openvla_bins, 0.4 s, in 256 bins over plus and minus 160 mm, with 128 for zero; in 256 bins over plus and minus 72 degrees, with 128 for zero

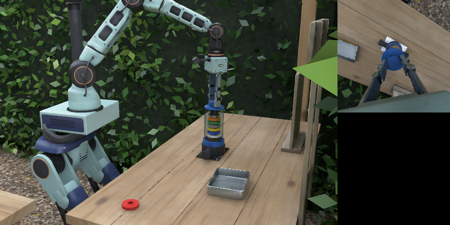R 189 -49 1496, 0 97 26, -29 -25 92, 42. Base. Camera 1344, -1 -96 -26

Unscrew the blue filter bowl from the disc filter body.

128 126 128 128 40 104 61 128 128 128
